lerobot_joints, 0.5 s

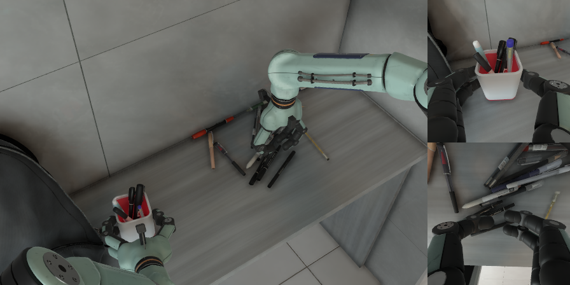R joints 26 59 37 73 145 -79 -43, 709 -312 47, 0 0 -100, -1 -100 0, 17, tips 0 -20 159, 15 19 160, -15 19 160. L joints 11 54 11 126 16 -73 78, 692 121 72, 88 -22 -41, -24 -97 0, 77, tips 0 51 177, 15 -48 178, -15 -48 178. Torso joints 469. Camera 61 307 1105, 54 -35 -76, -54 -84 0
{"right_j1.pos": 26.5, "right_j2.pos": 59.1, "right_j3.pos": 36.5, "right_j4.pos": 72.5, "right_j5.pos": 144.9, "right_j6.pos": -78.9, "right_j7.pos": -42.6, "right_grip.pos": 11, "right_thumb_x.pos": 0.0, "right_thumb_y.pos": -20.2, "right_thumb_z.pos": 158.9, "right_index_x.pos": 15.2, "right_index_y.pos": 18.9, "right_index_z.pos": 160.1, "right_middle_x.pos": -15.2, "right_middle_y.pos": 19.4, "right_middle_z.pos": 160.4, "left_j1.pos": 11.4, "left_j2.pos": 54.4, "left_j3.pos": 11.3, "left_j4.pos": 126.3, "left_j5.pos": 15.9, "left_j6.pos": -72.6, "left_j7.pos": 78.0, "left_grip.pos": 51, "left_thumb_x.pos": 0.0, "left_thumb_y.pos": 51.4, "left_thumb_z.pos": 176.7, "left_index_x.pos": 15.2, "left_index_y.pos": -48.2, "left_index_z.pos": 177.7, "left_middle_x.pos": -15.2, "left_middle_y.pos": -48.2, "left_middle_z.pos": 177.7, "t1.pos": 469.1}

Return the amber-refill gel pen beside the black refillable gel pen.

{"right_j1.pos": 38.9, "right_j2.pos": 53.0, "right_j3.pos": 37.0, "right_j4.pos": 80.4, "right_j5.pos": 143.3, "right_j6.pos": -73.4, "right_j7.pos": -48.5, "right_grip.pos": 11, "right_thumb_x.pos": 0.0, "right_thumb_y.pos": -20.0, "right_thumb_z.pos": 158.4, "right_index_x.pos": 15.2, "right_index_y.pos": 19.0, "right_index_z.pos": 159.9, "right_middle_x.pos": -15.2, "right_middle_y.pos": 18.9, "right_middle_z.pos": 160.0, "left_j1.pos": 11.3, "left_j2.pos": 54.4, "left_j3.pos": 11.3, "left_j4.pos": 126.3, "left_j5.pos": 16.0, "left_j6.pos": -72.6, "left_j7.pos": 78.0, "left_grip.pos": 41, "left_thumb_x.pos": 0.0, "left_thumb_y.pos": 35.2, "left_thumb_z.pos": 174.6, "left_index_x.pos": 15.2, "left_index_y.pos": -36.9, "left_index_z.pos": 176.6, "left_middle_x.pos": -15.2, "left_middle_y.pos": -36.9, "left_middle_z.pos": 176.6, "t1.pos": 469.1}
